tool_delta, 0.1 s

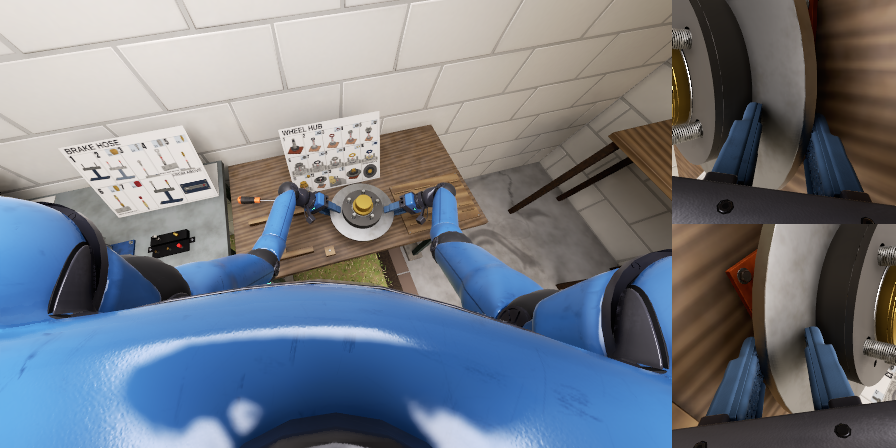R 226 847 429, -74 68 2, -68 -74 -1, 34. L -8 848 429, 73 68 0, -68 73 1, 36. Base. Camera 917, 0 92 40, 100 0 0

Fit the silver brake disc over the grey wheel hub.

R501498502504500499515 L501500502496500500515 B500500500
